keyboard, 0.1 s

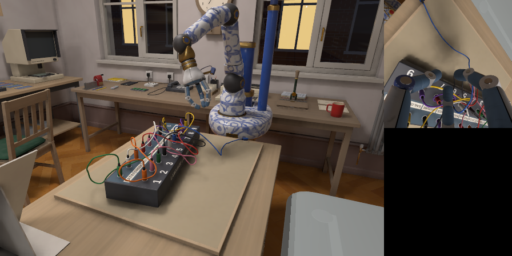R 45 280 984, 33 90 -29, -22 -22 -95, 25, tips 0 -20 147, 18 10 147, -18 10 147. Base. Camera 478, 0 36 93, 100 -1 0

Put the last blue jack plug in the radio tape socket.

> d25 f4 w8 i6 e4 l1
